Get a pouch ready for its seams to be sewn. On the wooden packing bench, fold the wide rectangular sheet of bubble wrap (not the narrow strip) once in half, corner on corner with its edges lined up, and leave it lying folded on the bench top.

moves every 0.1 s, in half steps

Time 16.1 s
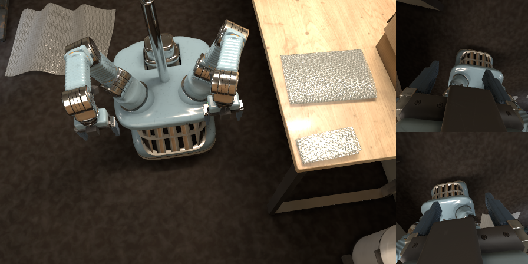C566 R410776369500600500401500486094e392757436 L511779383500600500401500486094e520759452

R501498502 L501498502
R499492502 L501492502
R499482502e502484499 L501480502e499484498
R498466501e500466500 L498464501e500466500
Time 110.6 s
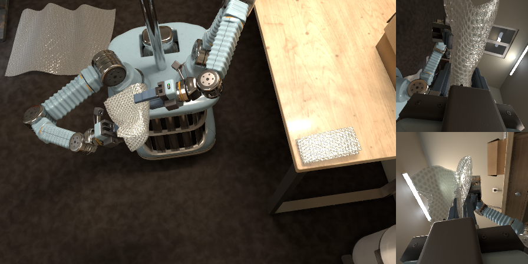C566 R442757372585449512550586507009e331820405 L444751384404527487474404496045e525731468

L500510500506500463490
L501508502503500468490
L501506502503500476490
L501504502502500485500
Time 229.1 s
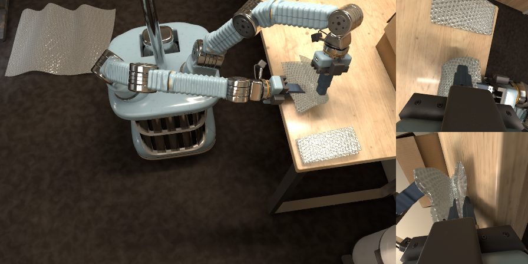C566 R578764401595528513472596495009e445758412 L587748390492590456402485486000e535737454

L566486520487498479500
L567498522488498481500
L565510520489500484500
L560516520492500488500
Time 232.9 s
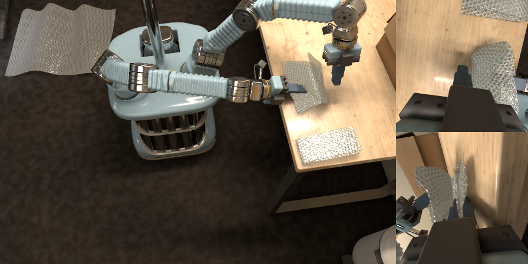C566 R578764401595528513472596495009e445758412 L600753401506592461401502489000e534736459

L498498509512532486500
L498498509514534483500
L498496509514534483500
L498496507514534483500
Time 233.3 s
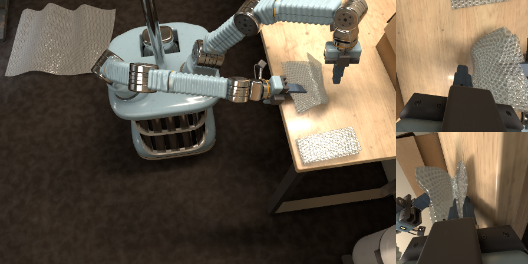C566 R578764401595528513472596495009e445758412 L600753402508594468402512513000e535737456

L498498507514534483500
L498498507514534483500
L500498508514534485500
L500496508514534485500
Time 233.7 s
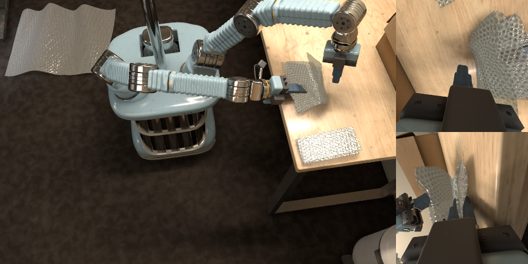C566 R578764401595528513472596495009e445758412 L601753403511596474408520534000e535737454

L500496508514534485500
L498496507512534484500
L500496508512534484500
L500496508514534483500
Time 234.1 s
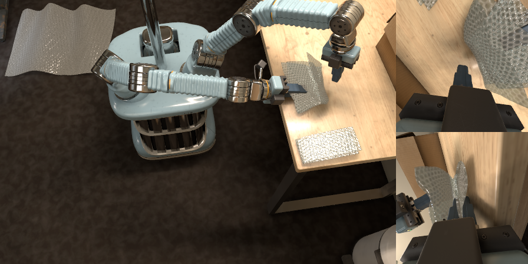C566 R578764401595528513472596495009e445758412 L601753404516597480423525559000e534736455

L500496506514534483500
L500496506514536483522
L500496508514536483500
L502496508514534483540
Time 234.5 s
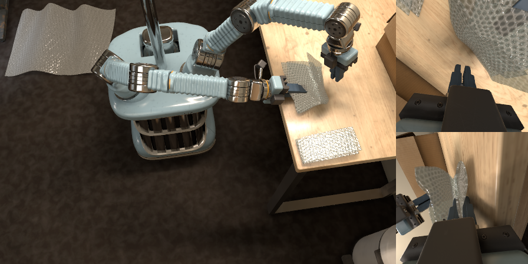C566 R578764401595528513472596495009e445758412 L602753405522596485440526575008e533735457

L500494506514534483529
L500494506514534485537
L500496506514534485500
L502496508512534484531
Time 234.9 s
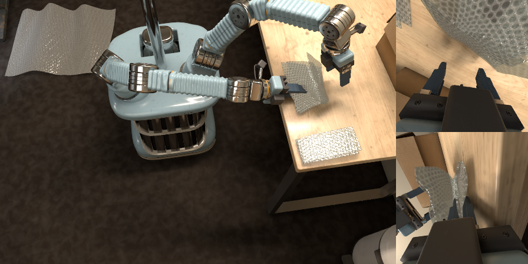C566 R578764401595528513472596495009e445758412 L602753406529595488464522591066e532734460

L502494506512534484500
L500494506512532486500
L499496502509520489500
hold
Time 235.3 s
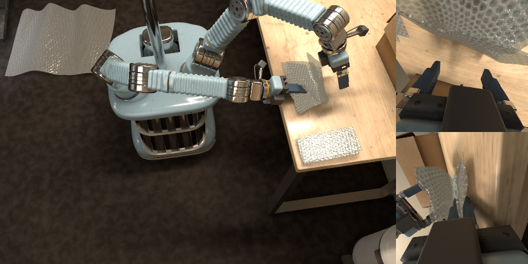C566 R578764401595528513472596495009e445758412 L603753407536593489485517597088e531733465

hold
hold
L485490500502502508500
L473484500505502515500
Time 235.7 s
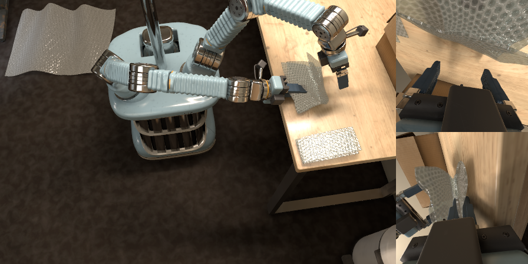C566 R578764401595528513472596495009e445758412 L602752407535593489486516598088e531733465

L457480496507502525500
L448482495511502528500
L443490492511504528500
L441500492512502528500
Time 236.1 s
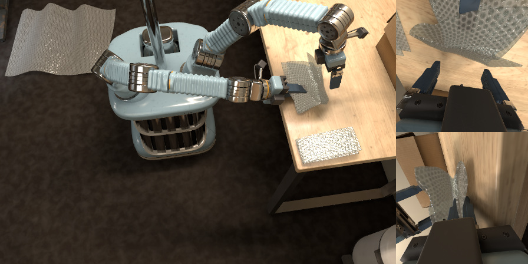C566 R578764401595528513472596495009e445758412 L593750406519598495486508599088e532736453

L443510496512502526500
L446520495508500521500
L453528497503500516500
L460534497502500512500
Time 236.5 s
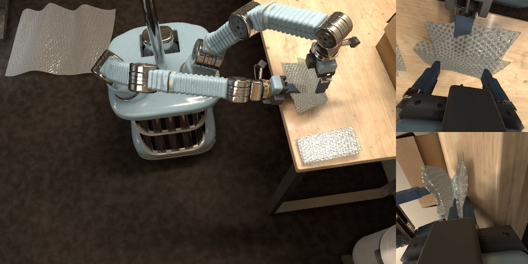C566 R578764401595528513472596495009e445758412 L584754404505600500486501599088e531736452

L468542499500500508500
L477544499499500504500
L484534501
L489522499
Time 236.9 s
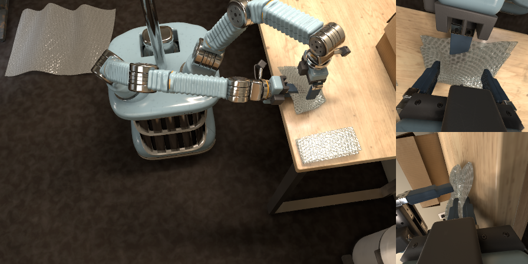C566 R578764401595529513472596495009e445758412 L579762404501600500486500599088e530734460

L496512501
L501506502
L509502503
L516502504
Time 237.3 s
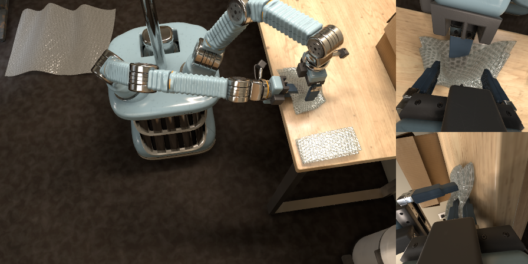C566 R578764401595529513472596495009e445758412 L579764404500600500486500599088e531734461

L523502506
L525500507e498504473
L525498507e500504471
L525498505500500500497
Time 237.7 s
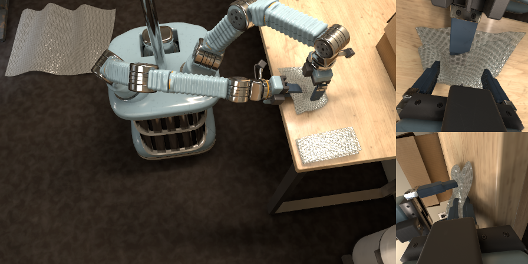C566 R578764401595528513472596495009e445758413 L584764405500600500486500599089e531734457

L525500505500500500490
L523500506499500498505
L514498504501500498509
hold
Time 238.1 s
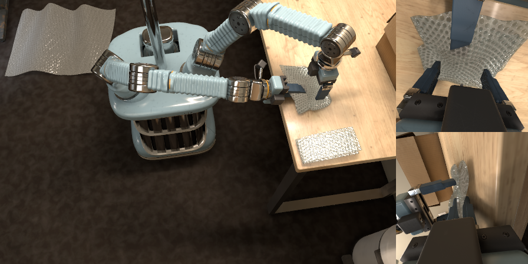C566 R578764401595528513472596495009e445758412 L588765405500600500486500599087e532735454

hold
L499498502500500500500
hold
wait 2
L498486501499500498500
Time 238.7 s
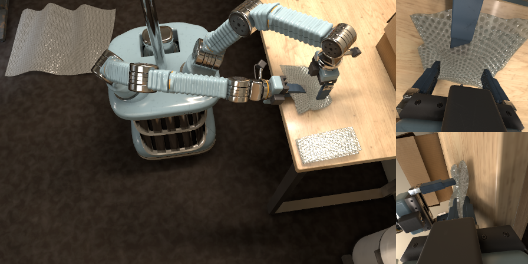C566 R578764401595528513472596495009e445758412 L588765405500600500486500599088e532736454

L501472502501500496500
L507456502499500490500
L516446504497500484500
L529442506491500478500
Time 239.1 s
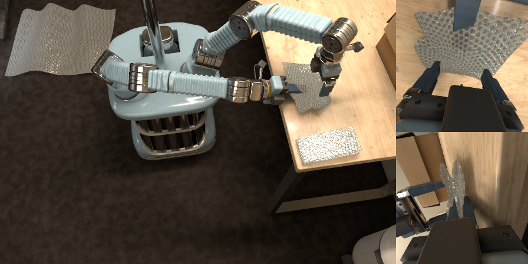C566 R578764401595528513472596495009e445758412 L590758405506600499486501599088e532736451

L538448507489498472500
L547464509488496466500
L547480509488496466500
L540492509489498470500
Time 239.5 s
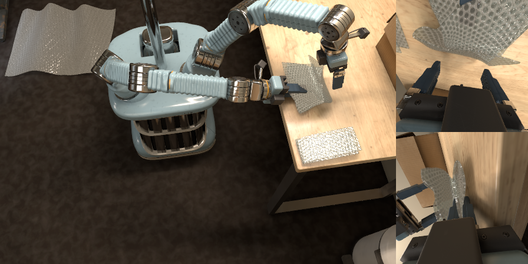C566 R578764401595528513472596495009e445758412 L599751407526596492486512598088e531735457

L529496506491498478500
L515498502495500485500
hold
L499496502499500498500
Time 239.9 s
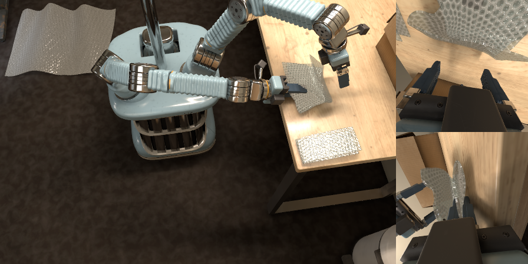C566 R578764401595528513472596495009e445758412 L603751407536592489487517598088e531733464

hold
hold
hold
L496496501501500502500
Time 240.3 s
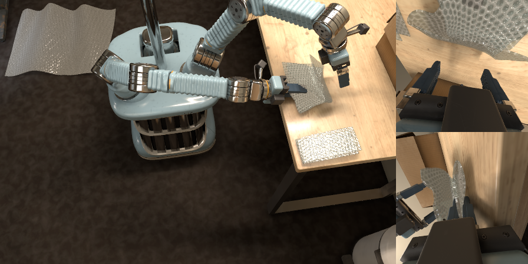C566 R578764401595528513472596495009e445758412 L603751407537592489487517598088e531733464

L486494496504500507500
L472490490510500512500
L457492483513502517500
L450500486517502522500
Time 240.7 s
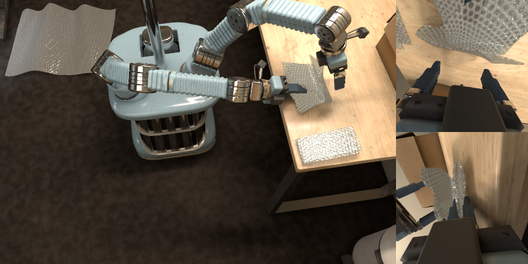C566 R578764401595528513472596495009e445758412 L597750405528596495486509599088e530734456

L449512490515502521500
L450522492513502517500
L457528496507500510500
L464534498504500505500
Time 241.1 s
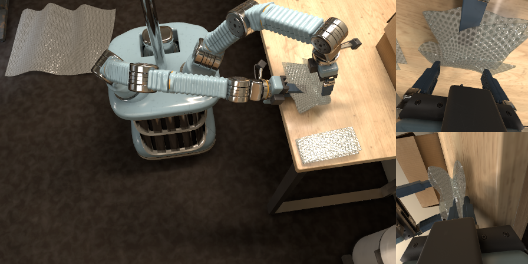C566 R578764401595528513472596495009e445758412 L589755403518598502486500599088e529735452

L471540500
L477540499
L483534499
L489522499
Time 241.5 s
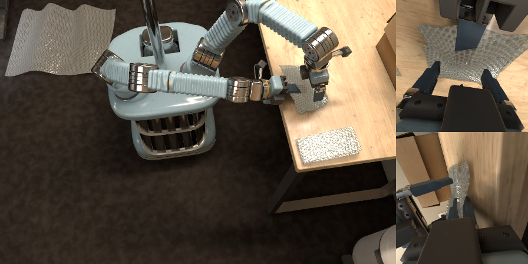C566 R578764401595529513472596495009e445758412 L585763403518598502486500599088e529733461

L492512500
L494504502
L486500502501500502500
L479500500499500504500
